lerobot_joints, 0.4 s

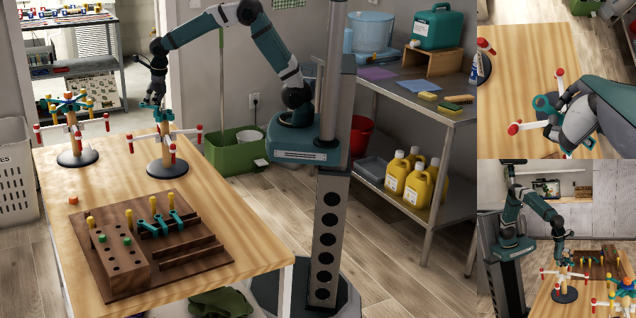R joints -1 25 94 55 109, 614 39 254, 26 57 -77, -18 -76 -63, 4, tips 19 32 107, 18 59 108, 7 44 65. Torso joints 668. Base. Camera -40 1785 978, 15 -88 -46, -98 -17 0
{"j1.pos": -1.2, "j2.pos": 25.0, "j3.pos": 93.8, "j4.pos": 55.3, "j5.pos": 109.0, "grip.pos": 5, "thumb_x.pos": 18.6, "thumb_y.pos": 32.4, "thumb_z.pos": 106.7, "index_x.pos": 18.2, "index_y.pos": 59.2, "index_z.pos": 108.3, "middle_x.pos": 6.5, "middle_y.pos": 44.3, "middle_z.pos": 64.7, "t1.pos": 667.9, "forward.pos": 0.0, "left.pos": 0.0, "turn_left.pos": 0.0}

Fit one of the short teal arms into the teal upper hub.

{"j1.pos": -1.2, "j2.pos": 25.6, "j3.pos": 94.6, "j4.pos": 54.1, "j5.pos": 109.0, "grip.pos": 3, "thumb_x.pos": 18.6, "thumb_y.pos": 32.4, "thumb_z.pos": 105.7, "index_x.pos": 18.2, "index_y.pos": 57.2, "index_z.pos": 107.3, "middle_x.pos": 6.6, "middle_y.pos": 43.3, "middle_z.pos": 69.2, "t1.pos": 668.0, "forward.pos": 0.0, "left.pos": 0.0, "turn_left.pos": 0.0}
